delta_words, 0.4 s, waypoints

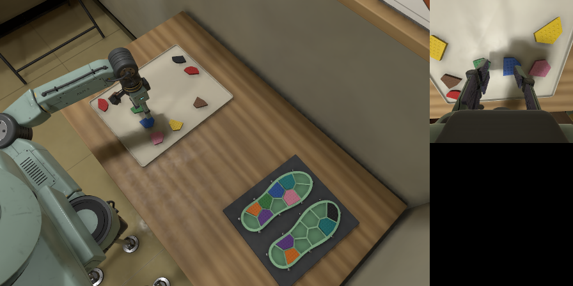R -259 900 533, 1 100 0, 59 -1 -80, 50. Base. Camera 962, 0 91 40, 100 0 0

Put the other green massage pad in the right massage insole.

R left 34 down 18 away 31 ccw 9 tipleft 1 B500500500
